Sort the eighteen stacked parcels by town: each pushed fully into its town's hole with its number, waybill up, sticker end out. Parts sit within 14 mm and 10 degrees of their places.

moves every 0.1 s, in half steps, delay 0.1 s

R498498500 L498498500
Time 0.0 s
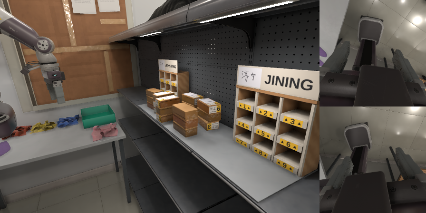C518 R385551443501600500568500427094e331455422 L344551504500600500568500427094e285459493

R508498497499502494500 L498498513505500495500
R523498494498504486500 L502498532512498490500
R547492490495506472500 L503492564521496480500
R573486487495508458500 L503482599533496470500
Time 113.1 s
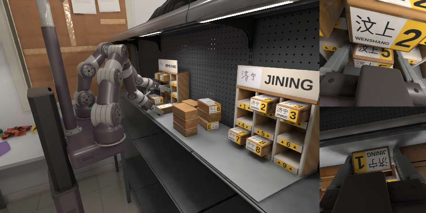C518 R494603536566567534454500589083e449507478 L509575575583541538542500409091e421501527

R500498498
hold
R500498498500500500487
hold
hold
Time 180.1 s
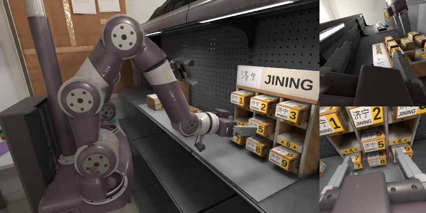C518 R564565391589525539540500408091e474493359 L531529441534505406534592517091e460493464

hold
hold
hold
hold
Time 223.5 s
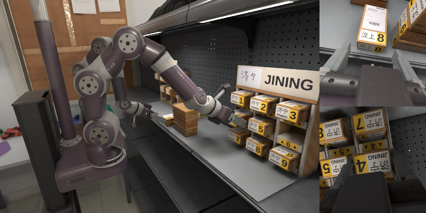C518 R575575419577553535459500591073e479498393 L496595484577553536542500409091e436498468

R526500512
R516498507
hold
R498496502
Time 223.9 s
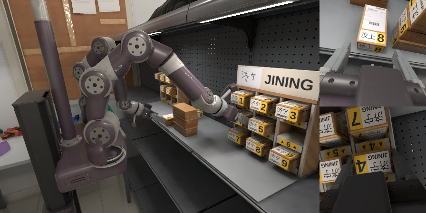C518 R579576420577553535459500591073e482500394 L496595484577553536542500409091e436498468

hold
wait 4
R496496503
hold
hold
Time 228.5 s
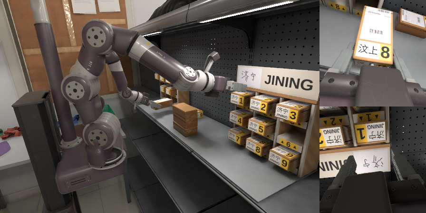C518 R569533418586520547450512586078e457492390 L488592534575553539549495413073e425497493

R494396560491454457500 L449516616498498502500
R480456572486444468500 L465516614501504504500
R469520576485436482500 L484512606505510503500
R459568570487432496500 L511506575508512501500
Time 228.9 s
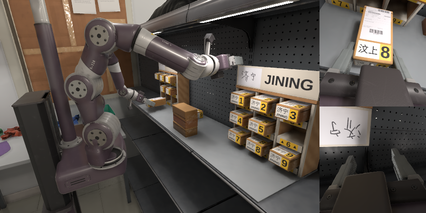C518 R565522433564508576426533559078e464492389 L481595558575555537546496411073e424501510

R453594557489430506500 L530498542510510498500
R446606542488430514500 L525494516
R442610526489432520500
R437618513488434524500
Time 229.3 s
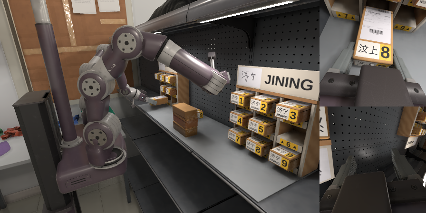C518 R554544443519519596405529513078e483500388 L485595564577553536542499409073e425504514

R438620503484436527500
R437616497483442529500
R434606495482450527500
R442572504487464520500
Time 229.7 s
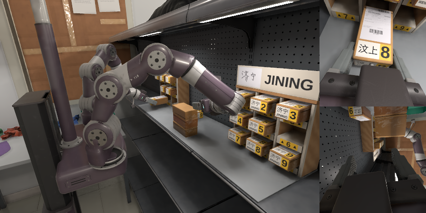C518 R541568443474530592405508470078e500512389 L485595564577553535542499409073e425504514

R453540510492478514500
R473514507497490507500
R488504502
hold
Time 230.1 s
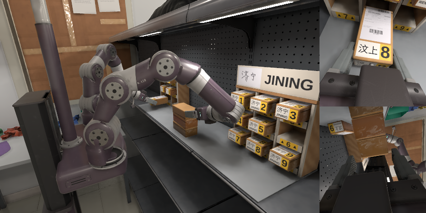C518 R535574444462531587408501460078e502515391 L485595564577553535542499409073e425504514

hold
hold
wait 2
Re516488499 L497496496
Re516488499
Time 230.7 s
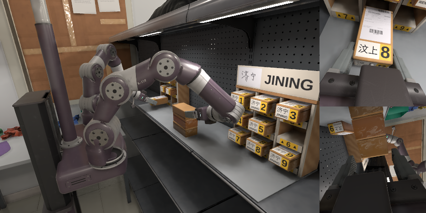C518 R535574444462531587408501460078e502515391 L485595564577553535542499409073e425504513

Re516488499
Re516488499
Re516488499
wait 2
L507496503
L516494509502502500500
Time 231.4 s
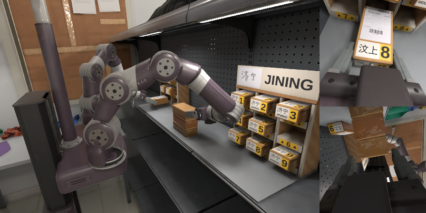C518 R535574444463531587408501460078e502515391 L485595564577553535542499409073e426504513

L524494512
L531496513
L540496517
L546498520
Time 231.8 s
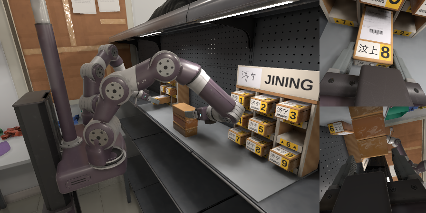C518 R535574444463531587408501460078e502515391 L491595567577553535541500409073e429505515

L551496524
L550498522
L546500520
L540500517
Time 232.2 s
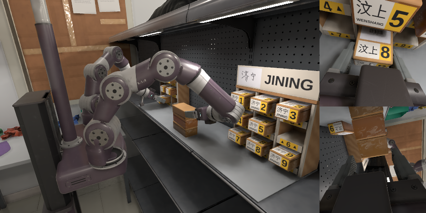C518 R535574444463531587408501460078e502515391 L503595572577553535541500409073e435509518

L526500512
L515498505
L506498501
hold
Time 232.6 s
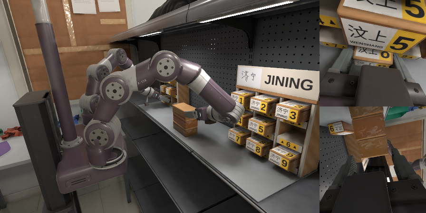C518 R535574444463531587408501460078e502515391 L509596575577553535541500409073e438511519

hold
L498498498500500500518
hold
hold
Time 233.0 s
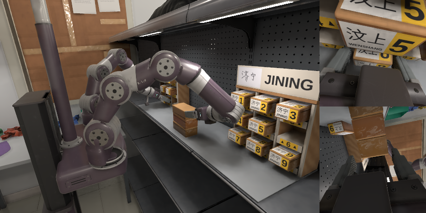C518 R535574444463531587408501460078e502515391 L509596575577553535541500409091e438511519

hold
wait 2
R493506509500498500513
R486514523498498500500
R480516538
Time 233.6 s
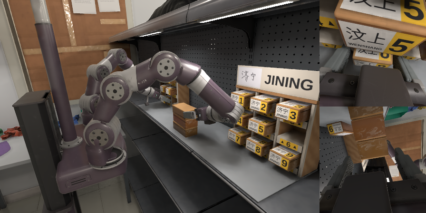C518 R534576447462531587409501459091e502515393 L509596575577553535541500409091e438511519

R476516547
R476516547500500500500
R479514542
R485510531
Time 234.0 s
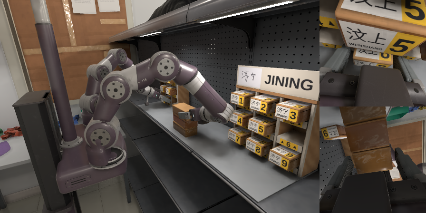C518 R530580457461531587409500459091e501516398 L509596575577553535541500409091e438511519

R489506520
R493502507
R496500501
hold
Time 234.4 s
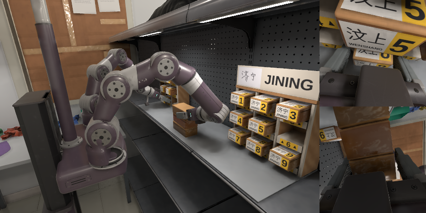C518 R528581460461531587409500459091e501516399 L509596575577553535541500409091e438511519

hold
R498498498500500500479
hold
hold
hold
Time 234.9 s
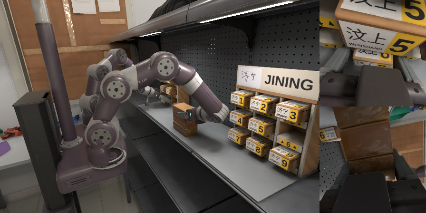C518 R528581460462531587409500459073e501516400 L509596575577553535541500409091e438511519

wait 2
R500476500 L478498490
R498454502498500502500 L456498479
R493434507493504509500 L440498472
R487424517488510524500 L435496467500502500500
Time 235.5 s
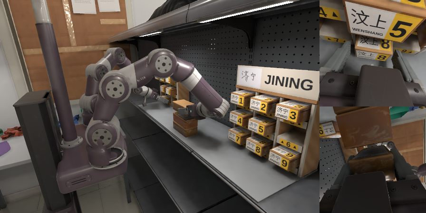C518 R528572461462532586408496461073e497511399 L501596571577553535541500409091e434508517

R476432526479518552500 L452478445508520497500
R468446536471524576500 L476456423521540492500
R464458539466526587500 L507438412532556486500
R462462537467524591500 L526430404539566479500
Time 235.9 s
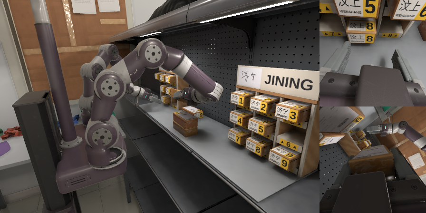C518 R522560468460531586418445482073e490504402 L495588557587544521518512402091e427503512

R463464535467524593500 L530428401542568474500
R463464535465522591500 L526426402542568472500
R461464535463520592500 L517426400539568469500
R461464535463518592500 L509428399537568465500
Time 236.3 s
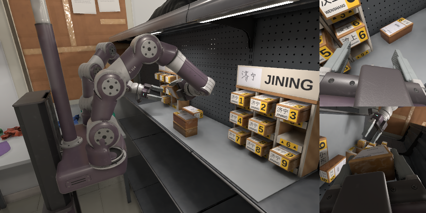C518 R514553477455525586472405513073e486501405 L501573536596525486477542412091e426502510

R461464533463516590500 L497432399534566464500
R465466530464514583500 L487434401532564462500
R472474523471510566500 L476436407528560461500
R480480516480506546500 L471442416523556459500
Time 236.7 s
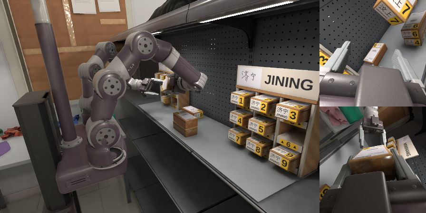C518 R507547484451520585531413538073e483499408 L499559516585508448458569442091e427501508

R489488506490504524500 L473454438517544467500
L479468459510532478500
L486482478504518489500
L492494491501506496500
